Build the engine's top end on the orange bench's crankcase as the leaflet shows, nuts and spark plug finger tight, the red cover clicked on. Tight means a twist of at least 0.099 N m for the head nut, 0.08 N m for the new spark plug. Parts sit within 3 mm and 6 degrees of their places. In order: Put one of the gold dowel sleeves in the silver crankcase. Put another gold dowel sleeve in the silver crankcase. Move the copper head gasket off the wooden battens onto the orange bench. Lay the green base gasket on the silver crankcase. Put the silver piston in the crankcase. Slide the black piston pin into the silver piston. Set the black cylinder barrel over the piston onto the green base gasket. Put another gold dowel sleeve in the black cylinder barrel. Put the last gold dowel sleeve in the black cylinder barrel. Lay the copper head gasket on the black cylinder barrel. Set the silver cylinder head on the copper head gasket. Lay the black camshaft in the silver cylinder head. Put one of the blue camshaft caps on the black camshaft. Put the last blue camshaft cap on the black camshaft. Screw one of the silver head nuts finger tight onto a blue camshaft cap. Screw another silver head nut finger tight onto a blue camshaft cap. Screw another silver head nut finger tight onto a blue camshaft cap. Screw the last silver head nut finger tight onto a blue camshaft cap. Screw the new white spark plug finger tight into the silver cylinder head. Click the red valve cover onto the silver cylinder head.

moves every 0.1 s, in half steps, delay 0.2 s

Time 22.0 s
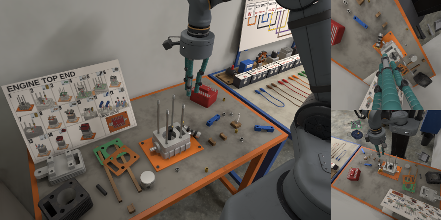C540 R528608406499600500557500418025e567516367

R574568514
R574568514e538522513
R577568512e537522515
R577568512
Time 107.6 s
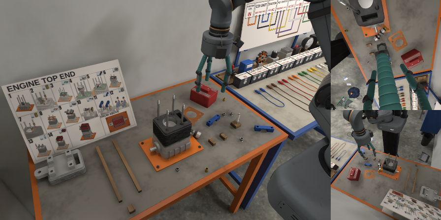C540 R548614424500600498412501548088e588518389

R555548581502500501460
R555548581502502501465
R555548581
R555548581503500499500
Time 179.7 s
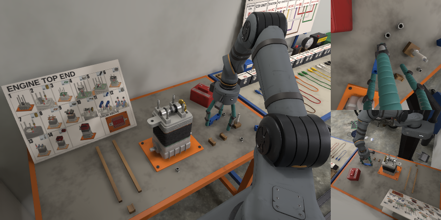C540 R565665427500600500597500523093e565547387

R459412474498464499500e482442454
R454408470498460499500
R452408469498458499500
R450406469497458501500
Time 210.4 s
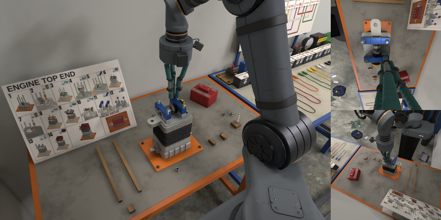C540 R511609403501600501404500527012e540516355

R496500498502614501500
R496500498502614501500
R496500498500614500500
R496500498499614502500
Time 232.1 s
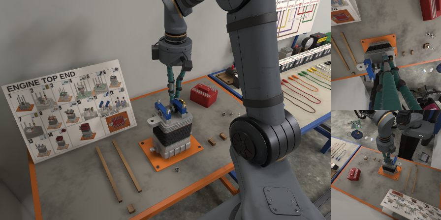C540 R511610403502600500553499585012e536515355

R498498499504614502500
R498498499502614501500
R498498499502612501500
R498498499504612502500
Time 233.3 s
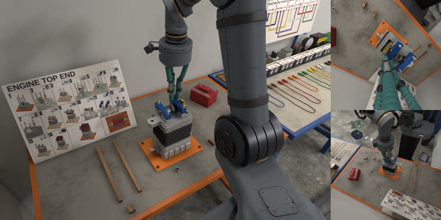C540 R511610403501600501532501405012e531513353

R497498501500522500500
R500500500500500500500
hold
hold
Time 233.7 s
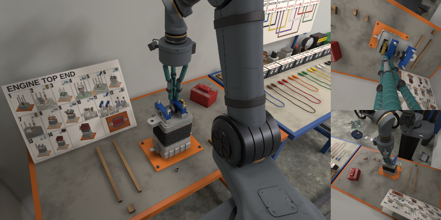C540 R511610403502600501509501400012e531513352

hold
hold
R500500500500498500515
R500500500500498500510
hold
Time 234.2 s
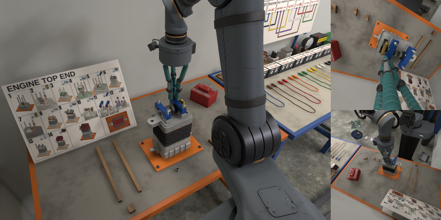C540 R511610403501600501512501401012e531513352

hold
hold
hold
R500496500
R500490500500502500500
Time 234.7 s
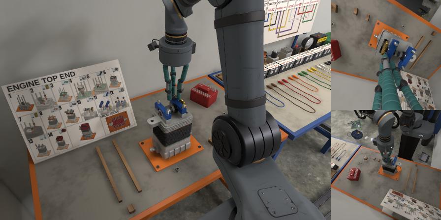C540 R511610403501600501513501401022e531513352

R502478501
R502470501
R501470503
R501476503
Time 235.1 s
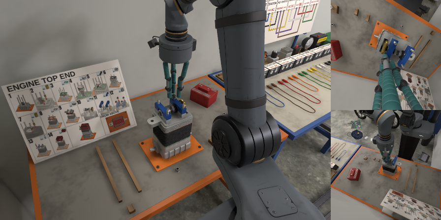C540 R512607403501600501512501401022e531512352

R500488500
hold
hold
R512494507500492500505
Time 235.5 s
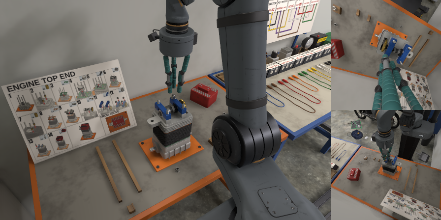C540 R512603403501600501512501401022e532512350

R527490518500482500500
R549494533500468500500
R568504545500456500500
R575528550500452500500
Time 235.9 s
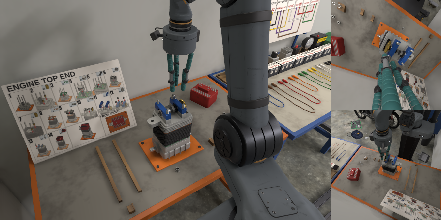C540 R514602405501600502518501402027e534512351

R573550549500452500500
R569564548500452500500
R566572544500454500500
R567574543500454500500
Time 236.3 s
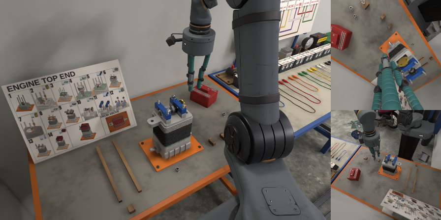C540 R531609416501600501554501416027e541515359

R566574544502456501500
R566574544502456501500
R564576544502456501500
R566576544502454501500
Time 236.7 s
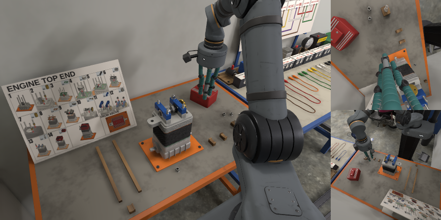C540 R544623424500600500577500436027e549523371

R565576546502454501500
R565574546502456501500
R564574544502456501500
R564572544502458501500
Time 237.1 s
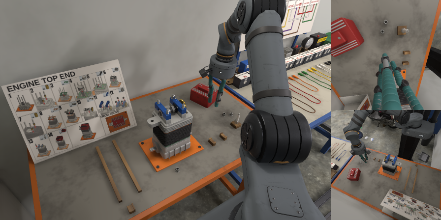C540 R560642434500600499595500469027e558536383

R559566541504462502500
R544550531504470502500
R528532520503480499500
R513514512503490499500
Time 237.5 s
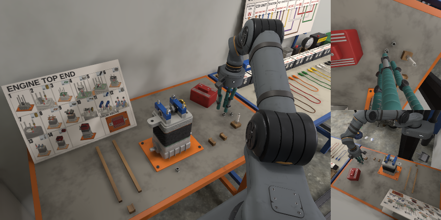C540 R572655442499600499600501495027e567553391

R502504505
hold
hold
hold
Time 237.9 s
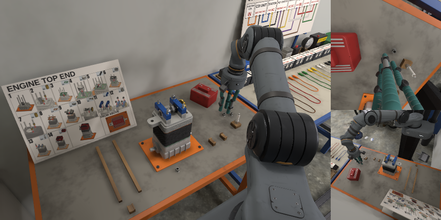C540 R576659445499600500600501505027e569559393

hold
R499500502
hold
hold
hold
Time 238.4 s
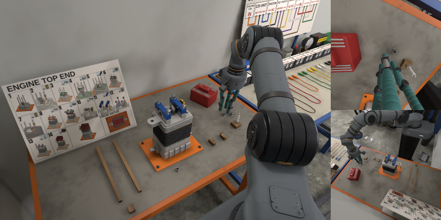C540 R576659445499600500600501505027e569559393

R500502500
R501506498
R502510496501500498500
R502512494
R502510496
R501510498
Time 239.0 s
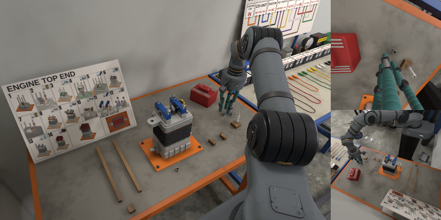C540 R576661444500600500600500505027e569559393

R500512500
R499512502
R500510500
R500510500
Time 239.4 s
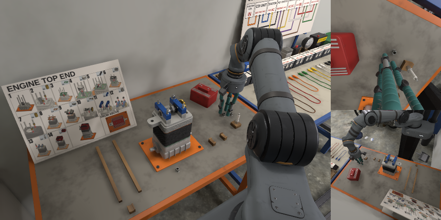C540 R576663444500600500600500505027e569560393

R500512500
hold
R500502500
hold
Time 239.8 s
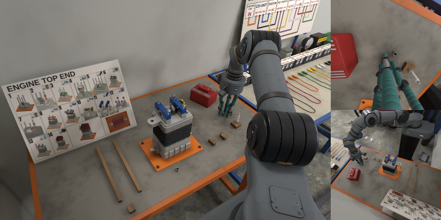C540 R576665444500600500600500505027e569562394

hold
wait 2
R500500500500500500473
hold
hold
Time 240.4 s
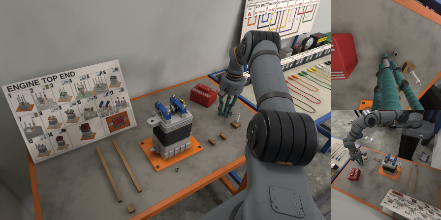C540 R576666444500600500600500505027e569562394

hold
hold
hold
hold
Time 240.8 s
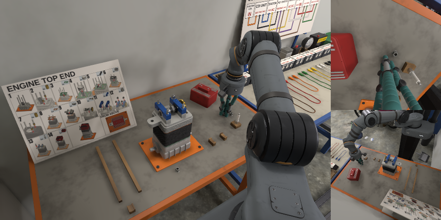C540 R576666444500600500600500505014e569562394

hold
hold
hold
R495486496500494500500
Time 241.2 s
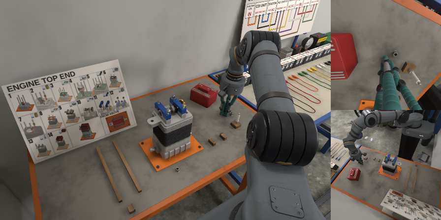C540 R576666444500600500600500505012e569562394

R489470489500486500500
R477450477500470500500
R462436465498454499500
R449426455498440499500
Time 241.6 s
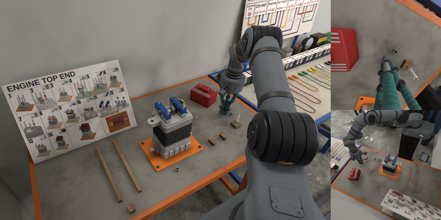C540 R574661443500600501599500513012e569558393

R441424448498432499500
R440426445496430498500
R440426445496428500500
R440426447496428500500e479444446
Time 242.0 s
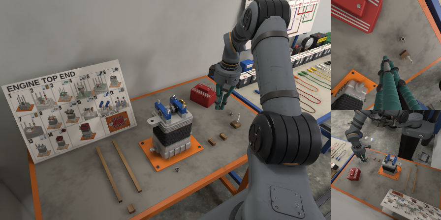C540 R563646433500600502584499555012e563540385

R440426445496428500500
R443426444496428498500
R442426446497428501500
R440426447497428501500
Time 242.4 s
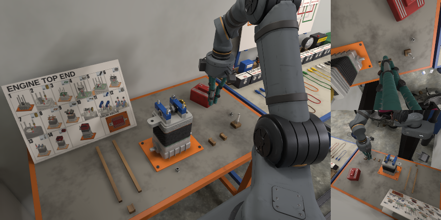C540 R551630422501600501544499590012e558527373

R440426447496426498500
R440426447496426498500
R438428446496426498500
R435436443498422499500
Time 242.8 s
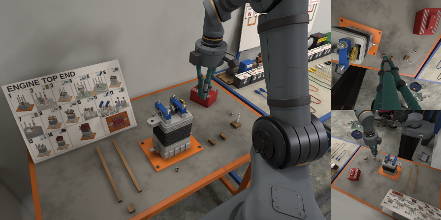C540 R538614410501600501491499600012e553517360

R430448439498416499500
R426466433496410498500
R422484431496408498500
R423502434497410501500
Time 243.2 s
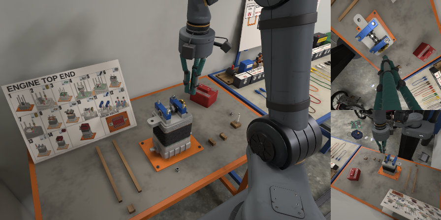C540 R524601398501600501436499577012e550511348

R432516440497418501500
R451520456497440501500
R468518472497462501500
R486512488499482502500
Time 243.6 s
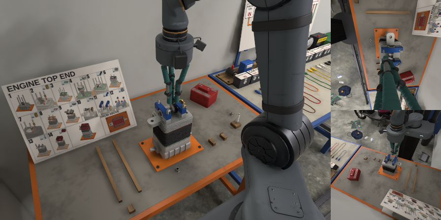C540 R508602385501600501403501524012e544510342

R497504497
R500498500500500500500
hold
R500500500
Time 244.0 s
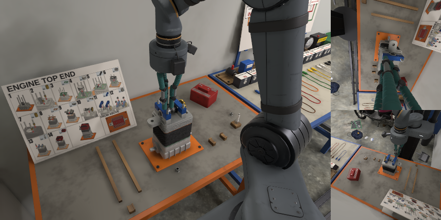C540 R505604382501600500401501512012e542510342

R500502500
R501506498
R501508498
R501510498
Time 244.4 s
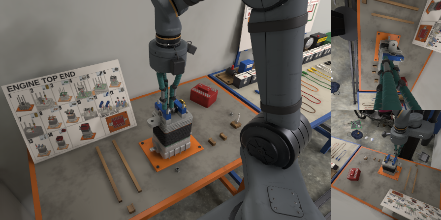C540 R505604382501600500401501512012e542510342

R503512499
R502512501
R500512500
R498512499
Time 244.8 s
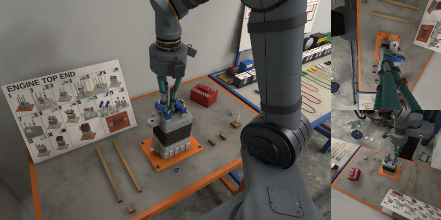C540 R506607382501600500401501512012e542510342

R498510499
R500510500
R500512500
R500500500
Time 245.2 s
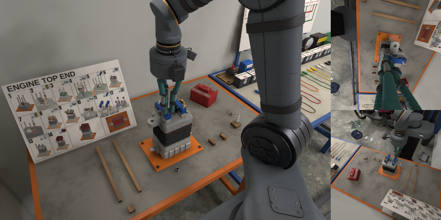C540 R506609382501600500401501513012e541510343

R498500499
hold
hold
hold
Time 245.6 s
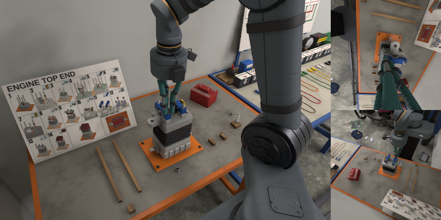C540 R506609382501600500401501513012e542510343

hold
R497500501500546500500
R497500501500592500500
R497500501500610500500
R497500501502612501500
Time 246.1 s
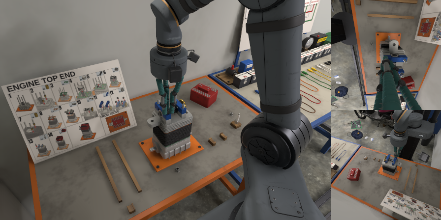C540 R506609382501600500406501535012e541510343

R497500501503612499500
R497500501500612500500
R497500501500612500500
R497500501502612501500
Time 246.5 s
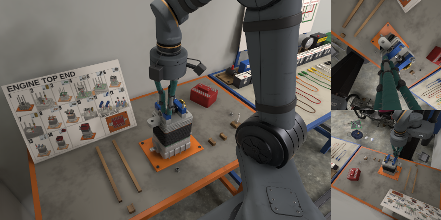C540 R506609382501600500462500593012e540510342

R497500501502614501500
R497500501502612501500
R497500501502612501500
R497500501502612501500
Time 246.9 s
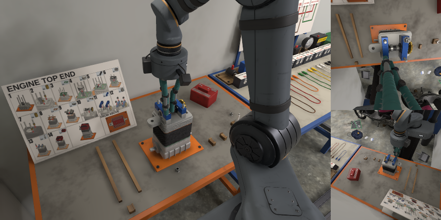C540 R506609382501600500544500590012e539509342

R497500501502612501500
R497500501502612501500
R497500501502612501500e494498498
R497500501502610501500
